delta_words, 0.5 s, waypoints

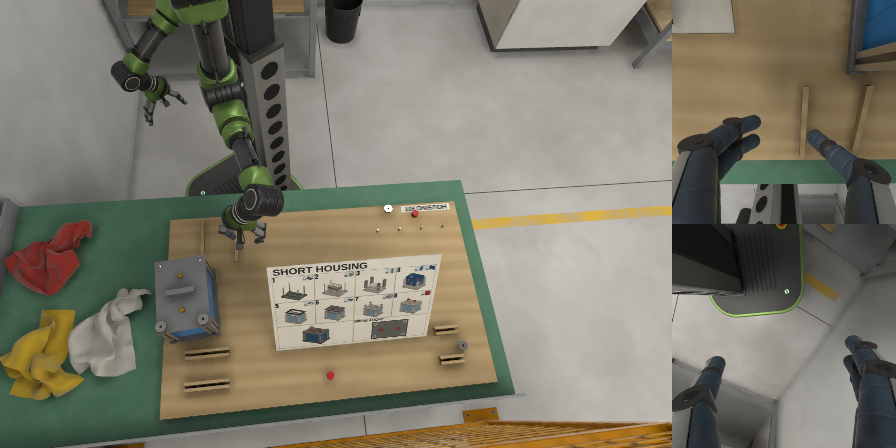R -546 1328 1044, 0 100 0, -76 0 -65, 126, tips 0 -75 146, 12 74 147, -12 74 147. L -182 1135 467, 0 100 0, -100 0 -1, 50, tips 0 34 145, 12 -33 147, -12 -33 146. Base. Camera 2075, 6 91 41, 100 -7 0

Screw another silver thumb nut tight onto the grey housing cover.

R right 0t500500500i500500500m500500500 L up 1 tipaway 0t500500500i500500500m500500500 B445541576
